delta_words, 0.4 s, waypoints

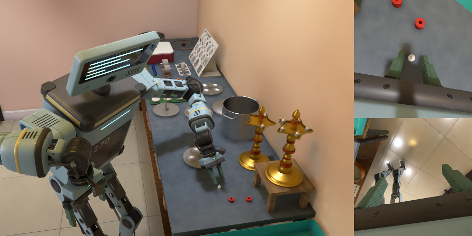R -266 787 727, 0 100 0, -55 0 -84, 110. L 195 1117 1212, 34 81 -48, -83 1 -56, 34. Base. Camera 1169, 0 54 84, 100 0 0

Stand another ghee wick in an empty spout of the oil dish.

R right 0 L right 5 down 27 near 9 tipaway 0 B500500500
